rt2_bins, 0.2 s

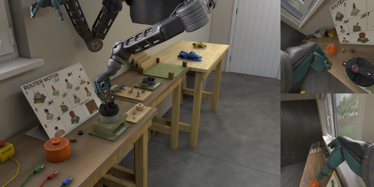R 468 -343 1402, 55 51 -66, 82 -50 29, 96, tips 15 -12 123, 21 106 124, 4 106 125, -13 107 122. L 476 -62 1061, 12 16 -98, -82 57 -1, 1, tips 16 -36 124, 16 -59 125, 7 -45 63, -10 -43 55. Base. Camera 1352 593 1548, -81 -43 -40, -47 88 -1

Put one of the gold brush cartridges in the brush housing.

0 128 128 128 128 128 128 0 128 128 128 128 128 128 128 128 128 128 128 128 116 117 138 127 128 157 255 128 128 128 128 128 128 128 128 128 128 128 128 128 128 128
